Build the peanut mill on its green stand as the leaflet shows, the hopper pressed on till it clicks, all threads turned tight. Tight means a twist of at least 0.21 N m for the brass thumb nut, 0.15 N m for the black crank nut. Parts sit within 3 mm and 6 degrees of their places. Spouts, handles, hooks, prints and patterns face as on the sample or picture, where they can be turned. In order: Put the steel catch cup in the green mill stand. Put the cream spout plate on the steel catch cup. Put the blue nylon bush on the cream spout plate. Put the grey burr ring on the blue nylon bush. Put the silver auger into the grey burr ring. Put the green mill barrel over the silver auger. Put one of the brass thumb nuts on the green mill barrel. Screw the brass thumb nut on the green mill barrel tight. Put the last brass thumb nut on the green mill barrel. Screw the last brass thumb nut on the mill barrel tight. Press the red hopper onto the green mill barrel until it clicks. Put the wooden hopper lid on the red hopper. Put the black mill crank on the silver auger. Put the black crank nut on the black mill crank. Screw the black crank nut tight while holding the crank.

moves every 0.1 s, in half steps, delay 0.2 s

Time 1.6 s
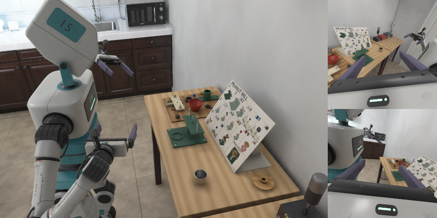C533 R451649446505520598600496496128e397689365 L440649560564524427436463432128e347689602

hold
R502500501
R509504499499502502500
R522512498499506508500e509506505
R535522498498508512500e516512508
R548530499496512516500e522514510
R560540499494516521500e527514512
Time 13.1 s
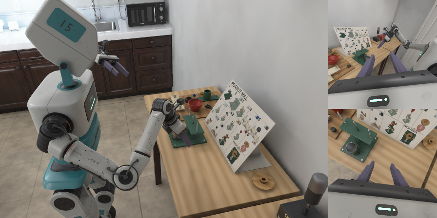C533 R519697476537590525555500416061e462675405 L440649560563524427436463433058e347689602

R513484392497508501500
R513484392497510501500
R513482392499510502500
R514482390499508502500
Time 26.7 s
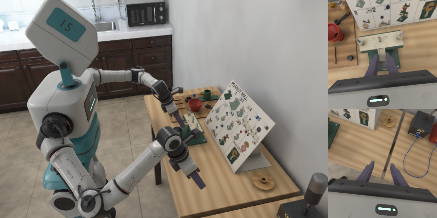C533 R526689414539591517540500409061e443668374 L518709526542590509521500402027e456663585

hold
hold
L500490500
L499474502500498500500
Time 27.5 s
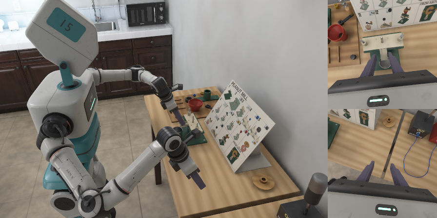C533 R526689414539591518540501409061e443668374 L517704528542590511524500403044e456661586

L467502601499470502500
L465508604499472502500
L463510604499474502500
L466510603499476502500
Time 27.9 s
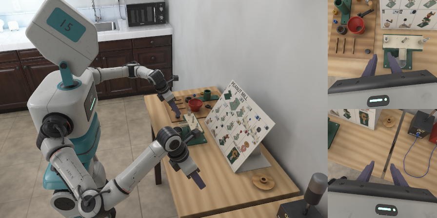C533 R526689414539591518540501409061e443668374 L511703548538591517542499409039e448661597

L466512603499476502500
L466510603499476504500
L464510602499476504500
L464510602501476503500
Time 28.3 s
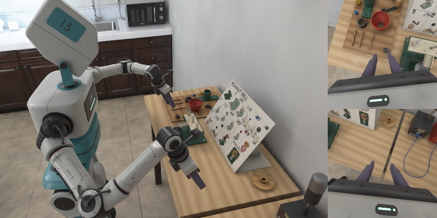C533 R526689414539591518540501409061e443668374 L503705571534591523558499419039e435661611

L463512604501474503500
L464510602499472502500
L465510598499474502500
L468510591499476502500
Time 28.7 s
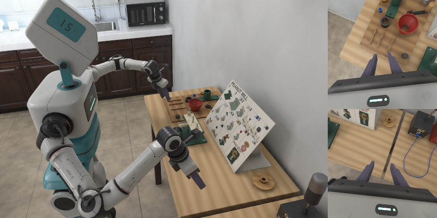C533 R526689414539591518540501409061e443668374 L494708596526592528574499433039e417658622

L475510572499484502500
L484510548500492500500
L493508525
hold
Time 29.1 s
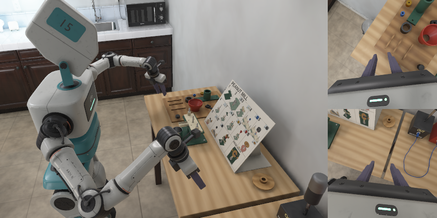C533 R526689414539591518540501409061e443668374 L489710611522593530582500443039e409656625

hold
hold
hold
L500500500 B500500501
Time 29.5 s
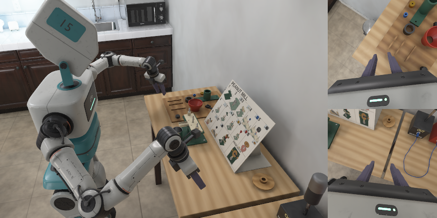C533 R526689414539591517540500409061e443668374 L488710613522593531582500443039e406655626

B500500508
B500500522
R501500503 L499500502 B500500539
L498500504 B500500553
R500500504 L497500503 B500500562
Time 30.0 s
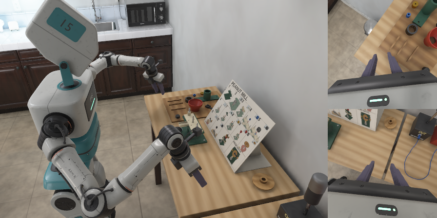C533 R528689418538591519543501410061e447668376 L485710616521593532584500446039e402655626

B500500567
B500500569
B500500566
B500500560
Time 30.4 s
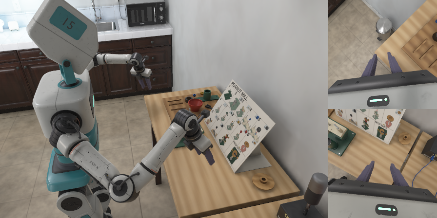C533 R539689447534591525559501419061e466668391 L460710634515593535592500461039e377655629

B500500549
B500500536
R501500499 L501500499 B500500520
R501500496 L503500500 B502500504
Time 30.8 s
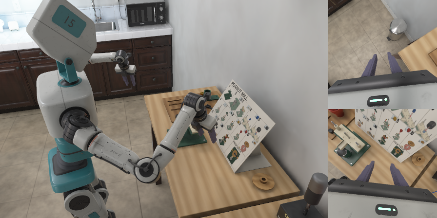C533 R544689477529591531572500431061e483668408 L432710646509593537598499479039e352655626

L504500499 B511500490
B523500478
R503504500 B536499468
R504504498 L506504500 B547498459
